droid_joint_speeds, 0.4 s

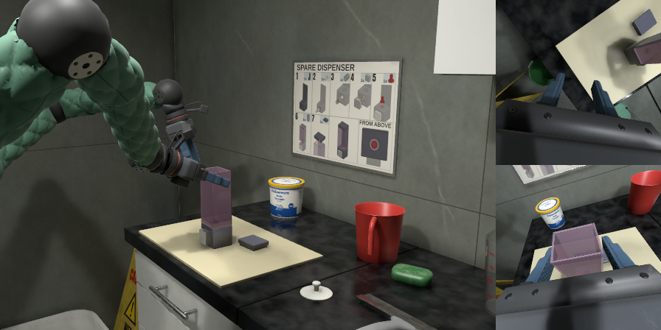R joints 134 17 -121 119 -137 52 -70, 745 139 183, 84 34 -42, 37 -93 0, 78. L joints 138 65 -120 114 -75 76 22, 711 367 192, 32 -14 -94, -40 -92 0, 48. Torso joints 476. Base. Camera 569 -1074 465, 21 96 -20, 98 -21 0

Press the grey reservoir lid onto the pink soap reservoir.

[0.20, 0.08, 0.02, 0.19, 0.29, -0.02, -0.09, 0.29, -0.10, -0.32, -0.04, -0.19, 0.10, 0.11, 0.38, 0.43, 0.002, 0.000, 0.000, -0.001]
